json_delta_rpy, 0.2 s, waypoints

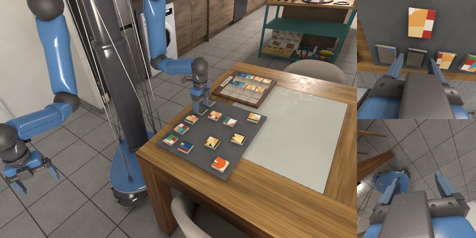R 445 -457 855, 0 0 -100, 0 -100 0, 94. L 339 272 802, 0 0 -100, 33 -94 0, 66. Base. Camera 1068 -208 1452, -69 33 -64, 49 87 -8

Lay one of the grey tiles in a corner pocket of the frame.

{"right": {"position": {"x": 0.0, "y": 0.1, "z": 0.1}}, "left": {"position": {"x": -0.9, "y": -0.2, "z": -8.6}}}
